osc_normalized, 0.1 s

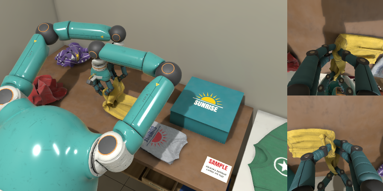R 406 38 114, 7 5 -100, -1 100 5, 1, tips 0 -16 144, 12 3 146, -12 2 146. L 517 39 113, -7 6 -100, -1 -100 -6, 0, tips 0 14 144, 12 -5 146, -12 -1 145. Base. Camera -275 -545 897, 64 35 -68, 48 -88 0

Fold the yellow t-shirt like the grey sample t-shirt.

[-0.003, -0.070, 0.004, 0.000, 0.000, 0.000, 1.00, 0.000, 0.000, 0.000, 0.000, 0.000, 0.000, 0.000, 0.000, 0.000, 0.003, -0.067, 0.000, 0.015, 0.002, -0.001, 1.00, 0.000, 0.000, 0.000, 0.000, 0.000, 0.000, 0.000, 0.000, 0.000, 0.000, 0.000, 0.000]
